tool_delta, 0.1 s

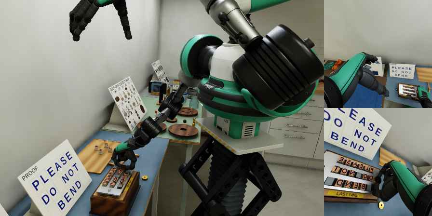R -120 526 829, -1 100 -1, -90 0 44, 10, tips 17 29 108, 18 62 109, 6 45 63, -10 43 56, -22 42 51. L -134 16 582, -12 94 33, 94 0 34, 96, tips 15 12 123, 21 -106 124, 4 -106 125, -13 -107 122, -28 -104 102. Base. Camera 611, 2 31 95, 100 -6 0

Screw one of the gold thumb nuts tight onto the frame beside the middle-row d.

R500500502500500500490t502511494i502489494m500499500r500499500l501500500 L500500500 B500500500
